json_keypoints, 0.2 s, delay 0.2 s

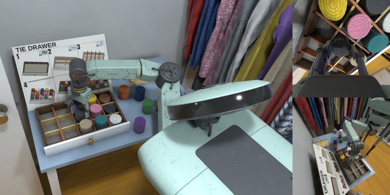R 688 97 76, 0 0 -100, -91 -41 0, 52. Base. Camera -74 469 1056, 49 -50 -72, -61 -78 12
{"arm": {"points": [687.5, 97.6, 196.5, 720.6, 112.3, 76.5, 654.8, 82.5, 76.4]}, "base": [0.0, 0.0, 0.000]}

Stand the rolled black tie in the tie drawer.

{"arm": {"points": [687.4, 97.6, 196.3, 727.3, 115.4, 76.4, 647.9, 79.5, 76.2]}, "base": [0.2, 0.0, 0.000]}
